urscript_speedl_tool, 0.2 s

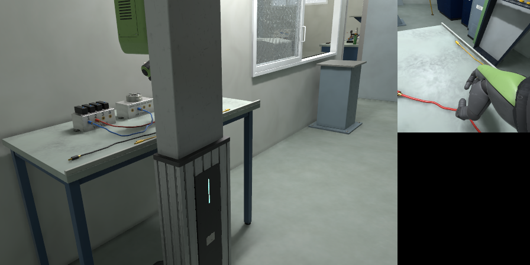R -180 406 1679, -18 91 36, 95 26 -17, 15, tips 17 26 106, 18 68 108, 7 44 74, -10 40 66. Base. Camera 1343, -1 32 95, 100 4 0

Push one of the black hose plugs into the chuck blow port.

speedl(in_tool([0.000, 0.000, 0.000, 0.00, 0.00, 0.00]), a=5)
rq_move(216)
set_thumb([0.000, 0.000, 0.000])
set_index([0.000, 0.000, 0.000])
set_middle([0.000, 0.000, 0.000])
set_ring([0.000, 0.000, 0.000])
set_base([0.040, -0.001, -0.20])
